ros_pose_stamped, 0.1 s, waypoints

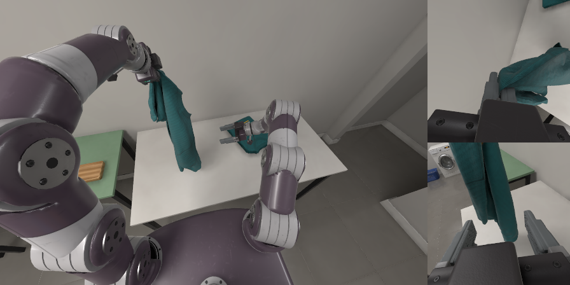R 529 -189 1234, 24 91 -34, 97 -26 0, 80. L 566 55 1585, 72 -18 -67, -69 -8 -72, 7. Base. Camera 16 -20 1860, 60 -14 -79, -23 -97 0
right_pose: {position: {x: 0.5290, y: -0.1889, z: 1.2342}, orientation: {x: -0.650, y: -0.497, z: -0.455, w: 0.351}}
right_gripper: {position: 0.0795}
left_pose: {position: {x: 0.5661, y: 0.0547, z: 1.5849}, orientation: {x: -0.648, y: 0.645, z: -0.349, w: 0.207}}
left_gripper: {position: 0.0067}
base: {forward: 0.0000, left: 0.0000, turn_left: 0.000}

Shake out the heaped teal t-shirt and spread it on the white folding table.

right_pose: {position: {x: 0.5294, y: -0.1885, z: 1.2344}, orientation: {x: -0.650, y: -0.499, z: -0.455, w: 0.350}}
left_pose: {position: {x: 0.5660, y: 0.0554, z: 1.5846}, orientation: {x: -0.648, y: 0.644, z: -0.349, w: 0.206}}
left_gripper: {position: 0.0045}
base: {forward: 0.0003, left: -0.0004, turn_left: -0.001}
